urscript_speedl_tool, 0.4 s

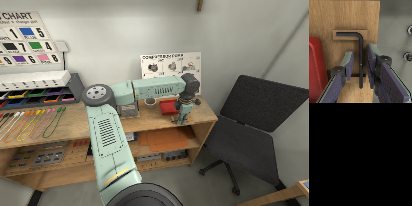R 150 527 436, 0 100 0, 15 0 -99, 21. Base. Head -11 42. Camera 554, 0 67 74, 100 0 0

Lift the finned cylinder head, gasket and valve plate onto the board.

speedl(in_tool([-0.001, -0.002, -0.126, 0.00, 0.00, 0.00]), a=5)
rq_move(208)
set_base([0.000, 0.000, 0.000])
set_head([0.00, 0.00])
